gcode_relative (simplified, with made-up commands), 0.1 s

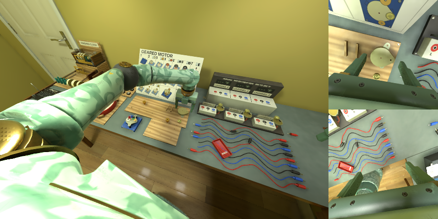R 519 -356 232, 0 0 -100, 0 -100 0, 110. L 598 157 42, 0 0 -100, 18 -98 0, 82. Base. Camera 148 39 531, 58 33 -74, 49 -87 0

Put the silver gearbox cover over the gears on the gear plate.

T2 G91 G1 X0.0 Y0.3 Z-4.3
